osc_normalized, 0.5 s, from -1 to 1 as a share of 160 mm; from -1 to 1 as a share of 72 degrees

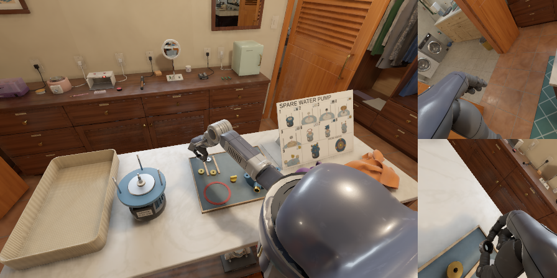R 554 -423 57, 0 -1 -100, 100 -8 0, 10, tips 17 29 107, 18 63 109, 7 44 66, -10 41 59, -21 41 53. L 379 442 316, 0 0 -100, -94 -35 -1, 96, tips 15 12 123, 21 -106 124, 4 -106 125, -13 -107 122, -28 -104 102. Base. Head -43 40. Camera 79 -41 660, 57 -53 -63, -68 -73 0

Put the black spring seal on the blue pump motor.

[-0.017, 0.267, 0.191, -0.001, -0.003, 0.024, 0.87, 0.000, 0.000, 0.000, 0.000, 0.000, 0.000, 0.000, 0.000, 0.000, 0.000, 0.000, 0.000, 0.000, 0.000, 0.000, 0.000, 0.000, 0.000, 0.000, 0.000, 0.000, -1.00, 0.000, 0.000, 0.000, 0.000, 0.000, 0.000, 0.000, 0.000, 0.000, 0.000, 0.000, 0.000, 0.000, 0.000, 0.000, 0.000, 0.000, 0.000, 0.000, 0.000]
